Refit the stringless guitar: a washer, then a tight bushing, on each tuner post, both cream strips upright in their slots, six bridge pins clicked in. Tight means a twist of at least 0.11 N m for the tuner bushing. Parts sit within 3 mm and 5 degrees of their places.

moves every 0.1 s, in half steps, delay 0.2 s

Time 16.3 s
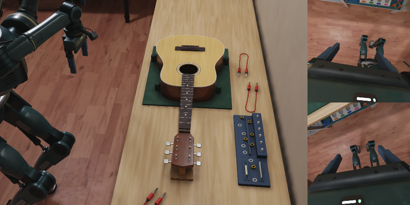C540 R428709568501600501476501403110e381667510 L419692643500600501477501403110e371661697

hold
B501499502
B502497508
B504494517
B506491526
B508488534
B510485541
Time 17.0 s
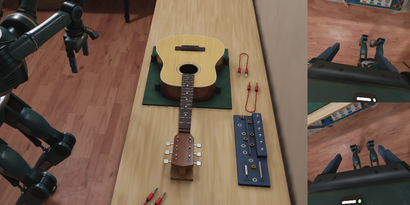C540 R430709570501600501480501402110e386667510 L417692645500600501480501402110e367661696

B512482548
B514480554
B515478560
B516476566
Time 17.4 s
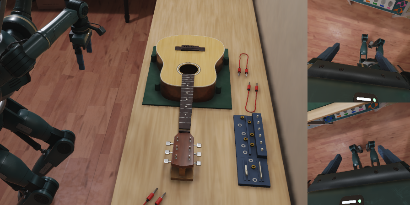C540 R435709576501600501493501400110e401667511 L413692648500600501493501400110e356661692

B518475572
B519474575
B520473577
B521472579
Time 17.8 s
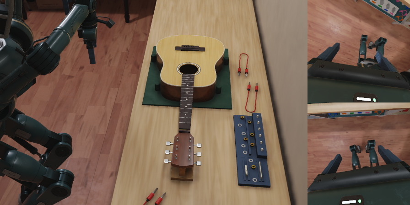C540 R441709587500600501514501401110e422667517 L404692653500600501514501401110e339661684

B521471581
B521471582
B521472581
B521472580
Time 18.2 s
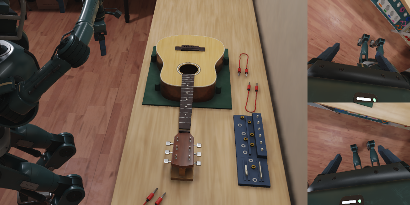C540 R446709601500600501537501407110e444667528 L394692656499600500538501407110e323661670

B520473578
B519474574
B517475570
B516476566
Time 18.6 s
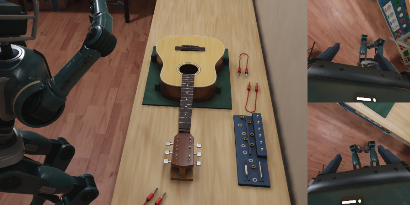C540 R447709616500600501559501419110e462667545 L383692657499600500559501419110e311661654

B515478560
B514481554
B512484547
B510486540
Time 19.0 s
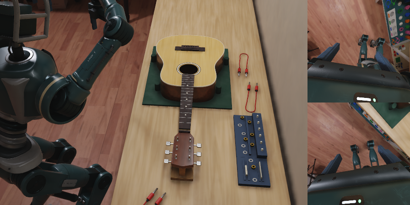C540 R445709627500600501573501432110e473667560 L375692655499600500574501432110e304661639

B507488532
B505491525
B504494516
B502497508
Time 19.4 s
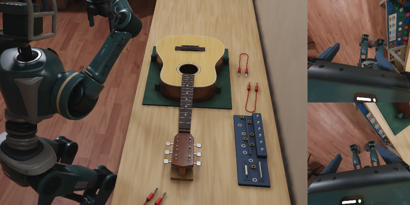C540 R443709634500600501581501441110e478667569 L370692654499600500581501441110e302661630

hold
B500499501
B501499503
B502498506
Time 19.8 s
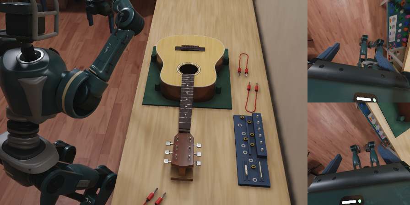C540 R442709635500600501582501442110e479667571 L368692654499600500582501443110e302661629

B502497507
B502497509
B502496510
B502496511
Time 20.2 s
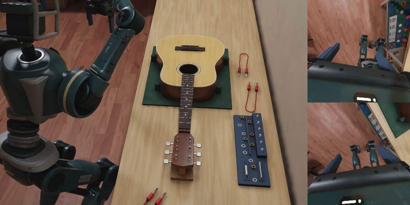C540 R442709636500600501583501444110e480667573 L368692653499600500583501444110e301661627

B503495512
B503495514
B504495515
B504494515
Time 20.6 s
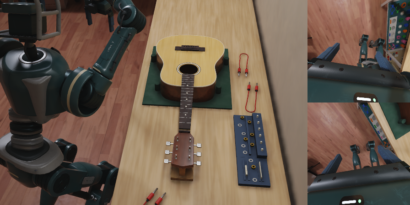C540 R441709638500600501585501447110e481667576 L366692653499600500585501447110e301661624

B504494516
B504494517
B504494517
B504494517
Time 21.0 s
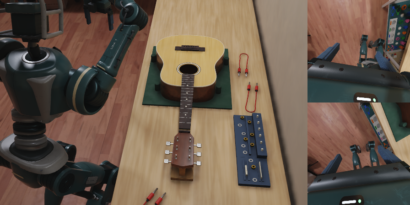C540 R440709641500600501587501451110e483667581 L365692652499600500588501452110e300661620

B504494518
B504493518
B504493517
B504494516
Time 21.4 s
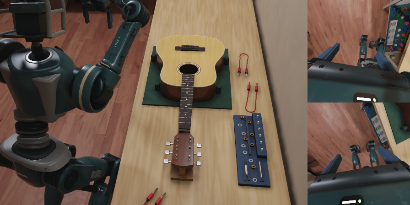C540 R438709644500600501590501456110e484667586 L362692650499600500590501456110e300661615

B504495516
B503495515
B503495514
B503495513
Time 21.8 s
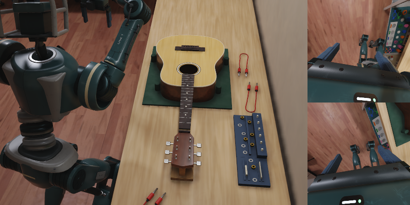C540 R436709646500600501592501460110e485667591 L360692649499600500592501461110e300661611

B503495512
B503496511
B502497509
B502497508
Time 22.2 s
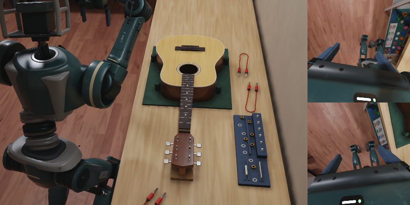C540 R435709648500600501593501464110e486667595 L359692648499600500594501465110e300661608

B501497506
B501498504
B501499503
hold
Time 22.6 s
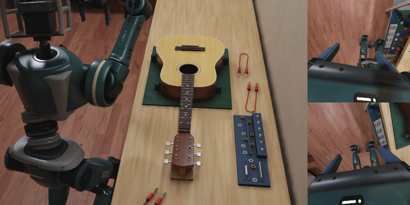C540 R434709649500600501594501466110e487667596 L358692648499600500594501467110e300661606

hold
B500499502
B501499504
B501498505
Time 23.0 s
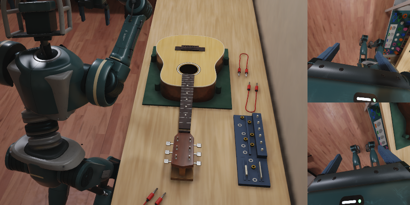C540 R434709649500600501594501467110e487667597 L358692647499600500594501467110e300661606

B501498506
B502497508
B502497508
B502497508
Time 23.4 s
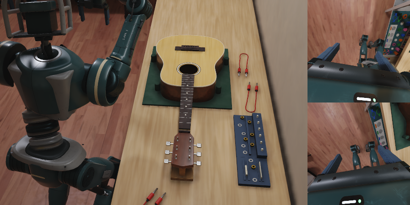C540 R433709650500600501595501468110e487667599 L357692647499600500595501469110e300661604

B502497508
B502497507
B501498506
B501498505
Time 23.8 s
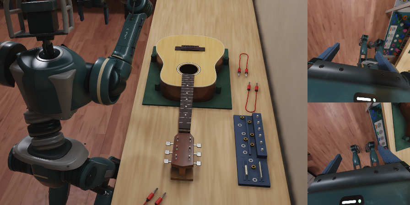C540 R432709651500600501596501471110e487667601 L357692646499600500596501471110e301661602

B501499504
hold
hold
hold
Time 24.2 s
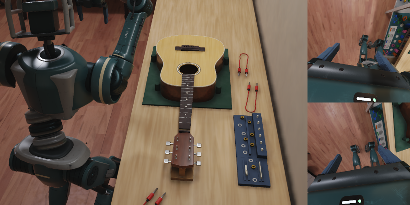C540 R432709652499600501596501472110e487667603 L356692646499600500596501472110e301661601

hold
hold
R483474495506500519500
R468446490514500542500
R458418479520502563500
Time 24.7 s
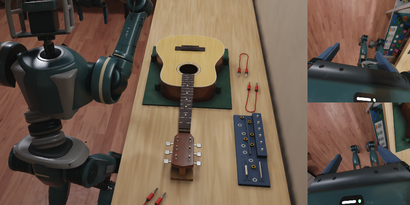C540 R431709652498600501596502472110e489667602 L356692646499600500596501472110e301661601

R451400468522502577500e587518455
R455388457524502583500e592528450
R465382452522500583500e589542453
R476380446520498584500e581552454
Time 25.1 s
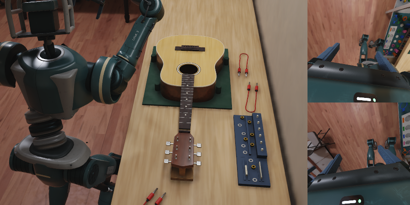C540 R422690647451586517582552475110e506671593 L356692646499600500596501472110e301661601

R485380442519498582500e573556456
R497378438517498582500e564558460
R508378433517496580500
R523380429517494578500
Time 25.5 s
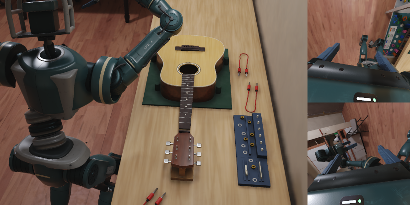C540 R417663634411538526536592488110e522682583 L356692646499600500596501472110e301661601

R537380424517492578500
R550380420517492578500
R564384417516490576500
R579392412515488572500
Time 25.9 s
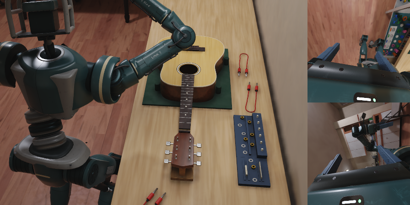C540 R423637618405479523478598501110e530696579 L356692646499600500596501472110e301661601

R590402406517486570500
R596416395523482567500
R602430383526478564500
R612448378530474562500
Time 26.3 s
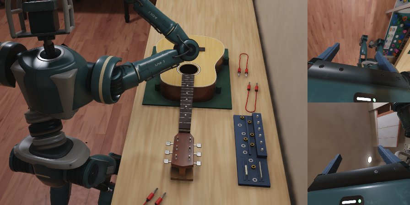C540 R441615598428431510432573508110e530710584 L356692646499600500596501472110e301661601

R619466372532472561500e437550587
R627484373536470561500
R631502372537470558500
R636518375541468555500
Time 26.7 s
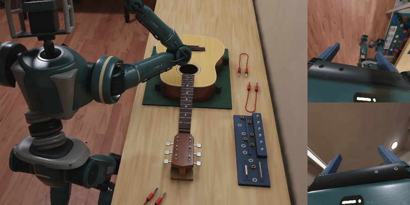C540 R465605570466408481406534504110e519720600 L356692646499600500596501472110e301661601

R636530379542468553460
R638546387542468553460
R637560393544468553460e389430557
R634576400548468552460e384410546
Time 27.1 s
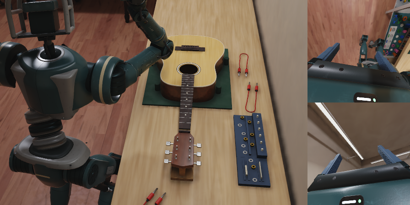C540 R494610543511414451401495486103e501716615 L356692646499600500596501472110e301661601

R627590407550468552460e395392524
R623602416550468552460e407378501
R616610426550468550460e421368478
R610618437552468547460e435364457
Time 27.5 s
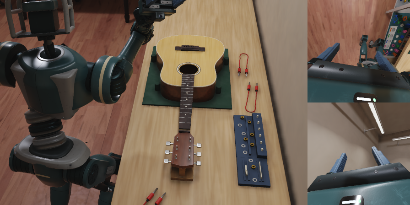C540 R522628522552447433415470457067e481695620 L356692646499600500596501472110e301661601

R606624448552470547467e453366435
R600628457552474547500
R593632464552478547500
R584638472550482550500
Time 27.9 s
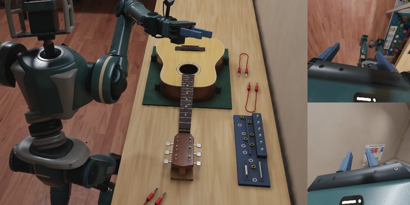C540 R546654508577496437439466428031e472668608 L356692646499600500596501472110e301661601

R581642477548486552500
R578642483547488556500
R575640490546490561500
R573638499540490562500
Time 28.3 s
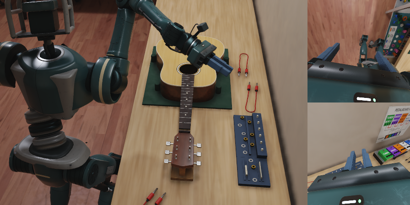C540 R565685503576547454460478411021e487656590 L356692646499600500596501472110e301661601

R572636507536490561500
R572634515531490559500
R569632524527488556500e601564418
R563624533522488551500e584572425
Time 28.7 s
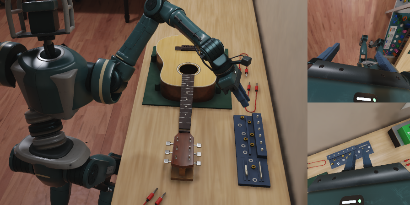C540 R581715503546586479474491404021e514665573 L356692646499600500596500472110e301661601

R554612539518488543500e571580434
R544592539512490534500e555574447
R535570536509492525500
R523546526505494517500
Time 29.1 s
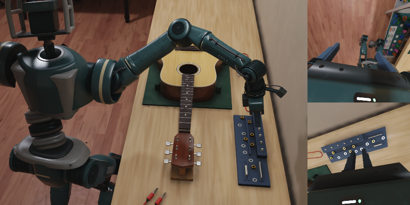C540 R594741510512599496484498401021e530681558 L356692646499600500596501472110e301661601

R513528516504496509500
R506512509
R503504504500498500500
hold
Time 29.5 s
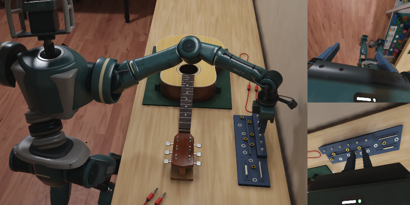C540 R598751515500600500488500401021e534688554 L356692646499600500596501472110e301661601

hold
R486512501
R468526502
R454544502
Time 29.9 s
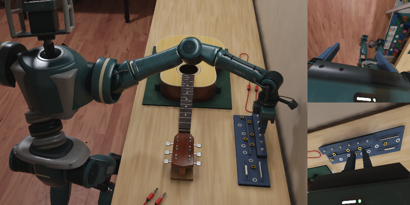C540 R598751515500600500489500401021e534688555 L356692646499600500596501472110e301661601

R445552500e487482531
R451546501
R464530503
R482516499
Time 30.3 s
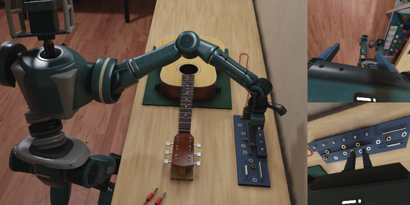C540 R588761515500600500489500401021e531685562 L356692646499600500596501472110e301661601

hold
R500500500
hold
R500502500
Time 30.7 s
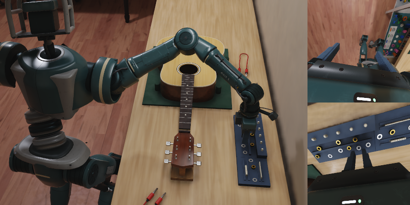C540 R584764516500600500489500401021e531684563 L356692646499600500596501472110e301661601

R500518500
R500534500
R500534500
R500526498
R500516500
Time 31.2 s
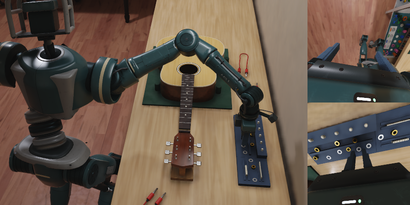C540 R584769516500600500489500401021e532687562 L356692646499600500596501472110e301661601

R500510500
R500506500
R500504500
hold
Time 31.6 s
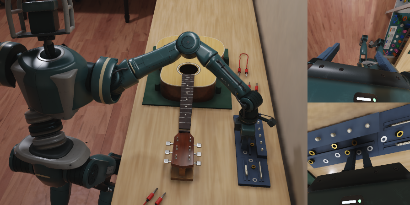C540 R584772516500600500489500401021e533688562 L356692646499600500596501472110e301661601

hold
hold
R500502500
hold
hold
R500502500500500500497
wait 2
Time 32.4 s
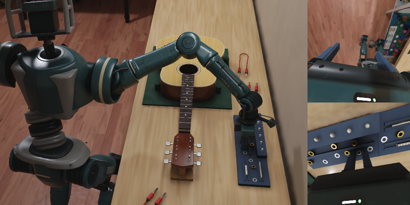C540 R584772516500600500489500401020e533688562 L356692646499600500596501472110e301661601

R500502498500500500497
hold
R500502498500500500497
hold
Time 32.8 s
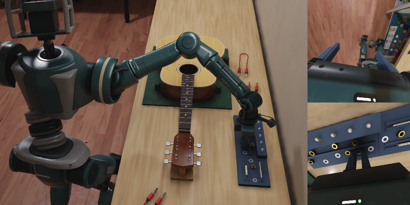C540 R584772516500600500489500401015e533688562 L356692646499600500596501472110e301661601

hold
R500502498498500500496
R500502500500500500509
hold
hold
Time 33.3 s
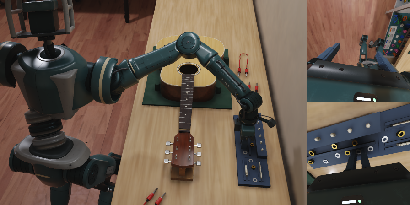C540 R584772516500600500489500401014e533688562 L356692646499600500596501472110e301661601

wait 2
R500484500
R496468499e492482503
R477458496e483468509
R453456490e479462516
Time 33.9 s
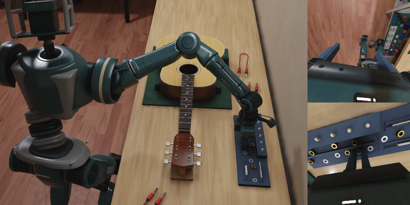C540 R584770515500600500489500401015e532686562 L356692646499600500596501472110e301661601

R437454487e471456522
R426452485e468452522
R419450482e466454523
R417452483e465458521
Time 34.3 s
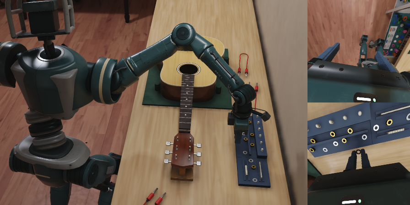C540 R573760513501600500489500401015e526676566 L356692646499600500596501472110e301661601

R417454483e464462517
R417454483e466464514
R417456481e466466512
R417458481e467468510
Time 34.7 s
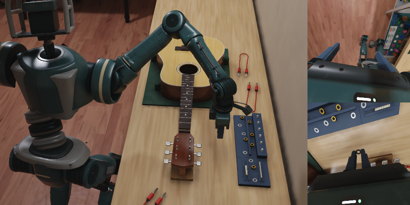C540 R555750510501600500489501401015e518667570 L356692646499600500596501472110e301661601

R422464484e469474508
R430472484e475478507
R447484487e484486503
R464494492e490492500
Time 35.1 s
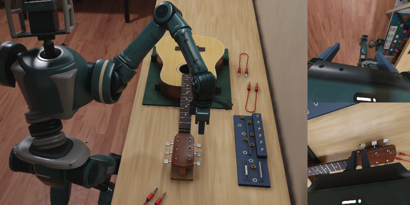C540 R538741506501600500489500401015e511661572 L356692646499600500596501472110e301661601

R483500497
R496500499
hold
hold
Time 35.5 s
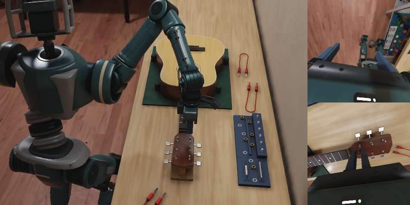C540 R531740504500600500489500401015e509660572 L356692646499600500596501472110e301661601

R499524496
R501546492
R501542494
R502526498
R500516500
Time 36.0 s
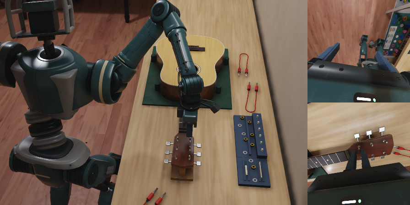C540 R531746503500600500489500401015e512661569 L356692646499600500596501472110e301661601

R500512500
R500510500
R500510500
R500510500
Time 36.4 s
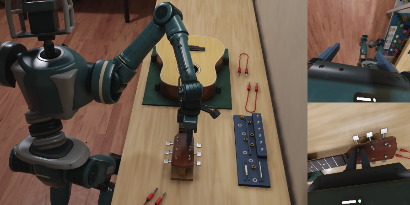C540 R531749503500600500489500401015e513662569 L356692646499600500596501472110e301661601

R500508500
R500506500
R500504500
hold
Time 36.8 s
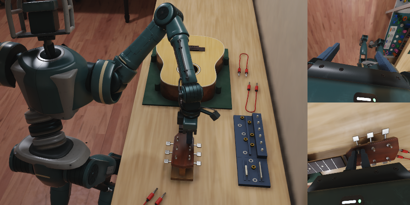C540 R531751503500600500489500401015e514662568 L356692646499600500596501472110e301661601

R500502500
hold
hold
hold
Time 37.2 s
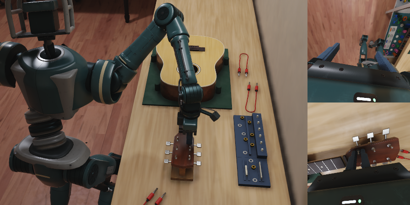C540 R531752503500600500489500401015e514662568 L356692646499600500596501472110e301661601

R500500500500500500510
R500500500500500500506
hold
hold
hold
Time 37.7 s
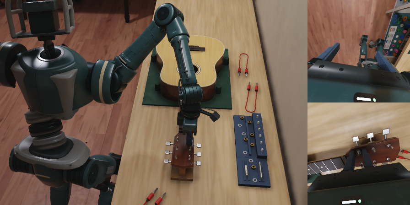C540 R531752503500600500489500401021e514662568 L356692646499600500596501472110e301661601

hold
R500492500
R500484500
R500474500
R504470499
R529470503e497498505
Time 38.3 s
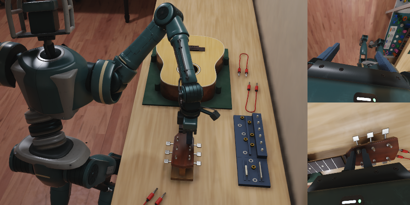C540 R531750503500600500489500401021e513662569 L356692646499600500596501472110e301661601

R558474506e506506501
R585494507e523520494
R599518508e536530485
R603534507500500500500e541536478
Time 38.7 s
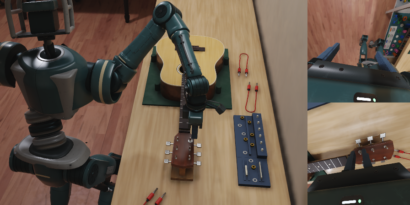C540 R540744504500600500489500401021e515664569 L356692646499600500596501472110e301661601

R601540508e542542476
R599544508e542546472
R597548506e541550470
R591550506e539550468
